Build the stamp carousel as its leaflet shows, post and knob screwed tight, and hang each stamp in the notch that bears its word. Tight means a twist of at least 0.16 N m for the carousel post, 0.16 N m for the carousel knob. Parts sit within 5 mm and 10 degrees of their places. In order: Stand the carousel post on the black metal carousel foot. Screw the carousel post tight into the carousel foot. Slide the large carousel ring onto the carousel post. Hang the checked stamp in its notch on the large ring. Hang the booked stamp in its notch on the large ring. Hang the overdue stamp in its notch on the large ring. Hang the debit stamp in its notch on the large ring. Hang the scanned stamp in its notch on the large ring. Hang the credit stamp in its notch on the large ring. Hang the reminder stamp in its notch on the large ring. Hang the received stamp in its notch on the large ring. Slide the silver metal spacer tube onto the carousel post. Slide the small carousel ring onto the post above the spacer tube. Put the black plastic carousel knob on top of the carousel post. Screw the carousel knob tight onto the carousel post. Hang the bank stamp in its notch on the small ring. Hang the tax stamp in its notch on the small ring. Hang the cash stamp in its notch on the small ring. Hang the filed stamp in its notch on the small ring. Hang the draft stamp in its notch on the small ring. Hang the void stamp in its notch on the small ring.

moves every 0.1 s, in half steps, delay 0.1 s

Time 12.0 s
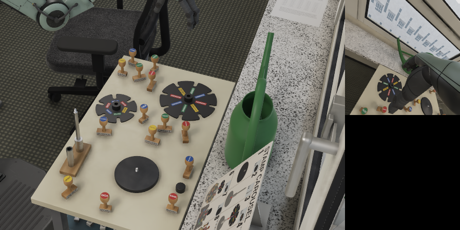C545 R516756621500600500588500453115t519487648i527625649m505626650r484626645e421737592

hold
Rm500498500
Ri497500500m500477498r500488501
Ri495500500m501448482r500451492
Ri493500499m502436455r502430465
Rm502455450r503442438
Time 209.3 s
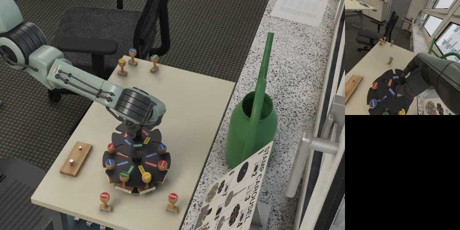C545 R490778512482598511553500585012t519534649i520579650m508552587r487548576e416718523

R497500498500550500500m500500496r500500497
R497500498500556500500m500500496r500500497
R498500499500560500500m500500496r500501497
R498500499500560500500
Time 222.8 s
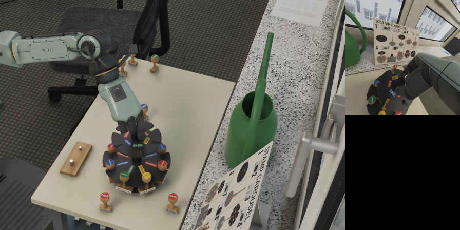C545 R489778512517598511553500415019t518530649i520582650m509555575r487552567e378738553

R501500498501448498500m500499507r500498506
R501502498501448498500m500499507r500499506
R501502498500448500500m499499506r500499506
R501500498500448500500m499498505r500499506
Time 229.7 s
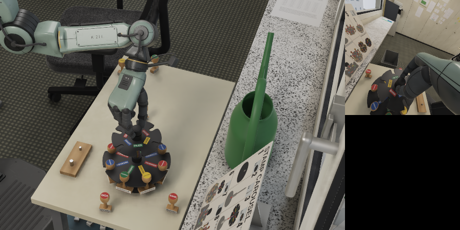C545 R489778513518598489446500416015t518532649i520579651m508554576r487552568e406730554

R498502499500450500500t500499500i500501500
R497500498500444500500t500497500i499503500
R498500496500442500500t500496500i499504500
R500500497500442500500t501498500m500500502r500499503
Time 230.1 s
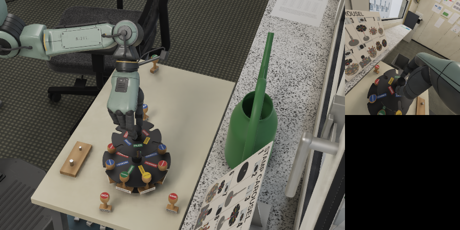C545 R489778513520598496481500402018t518530649i520581651m508554576r487552568e393735554

R500500497501442498500t501500500m500499507r500497507
R500500497500440497500i500500499r500497508
R500500497500442497500m499500505r500499506
R498502499501442498500m499499506r500500505
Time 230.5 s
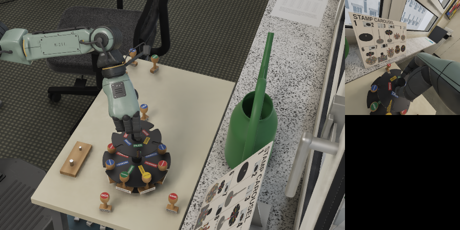C545 R489778512519598506527500404020t519529649i520583650m508553582r487549575e382738553

R500502497500444500500m500498505r500500503
R502500497500446497500i500499500m500499504
R501500498501448498500m500500503
R501500498501448498500m500501502r500500501
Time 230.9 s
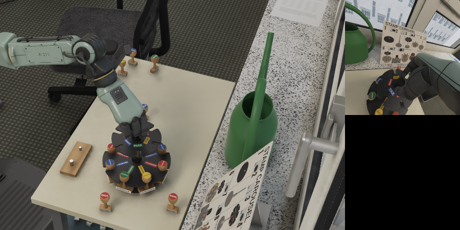C545 R489778512515598513565500424019t519529649i520583650m508552588r487549579e377738552

R501500498501448498500
R501500498500448500500
R501500498500448500500
R504500498500446500500
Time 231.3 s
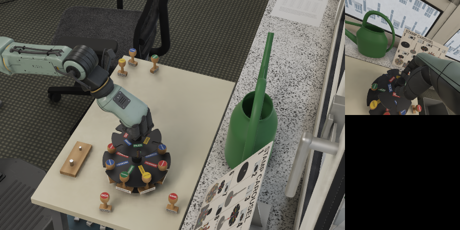C545 R489778512509598518590500456019t519529649i520583650m508552589r487549580e380738549

R503500500502444501500
R501500498502442501500
R501500498503442500500
R503500500502442501500
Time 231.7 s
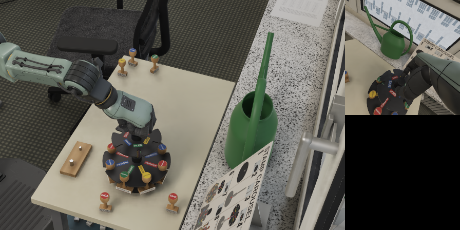C545 R489778512500598520600500498019t519529649i520583650m508552589r487549580e388735541

R503500500500442500500
R503500500500440500500
R502500501502440501500
R503500502502442501500
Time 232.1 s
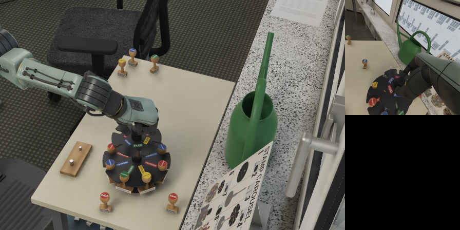C545 R490778512492598518590500543019t519529649i520583650m508552589r487549580e400729532

R503500502500442503500
R502498501499444502500
R502498501500448500500
R500500503502460501500
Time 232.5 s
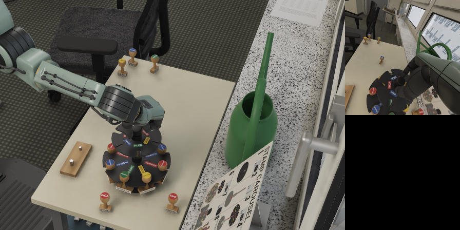C545 R490778512484598513563500577019t519529649i520583650m508552589r487549580e413721525

R502500501499474502500
R500498500499488502500
hold
R499500502500500500500
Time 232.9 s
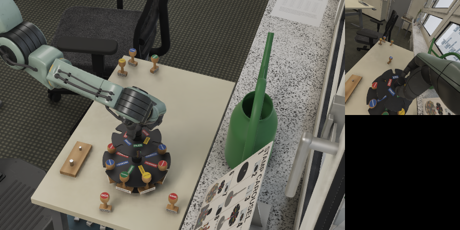C545 R490778512482598510549500587019t519529649i520583650m508552589r487549580e417717523

hold
R500500500t500501500i500499500
Rt500505500i500496500
hold
